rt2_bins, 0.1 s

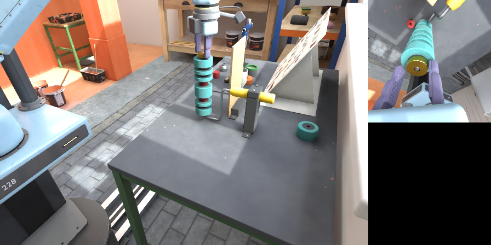R 494 431 236, 0 -1 -100, 80 -59 0, 42. Camera 759 -153 452, -42 70 -58, 87 48 -5

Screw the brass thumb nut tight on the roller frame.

0 129 131 128 128 128 167 106
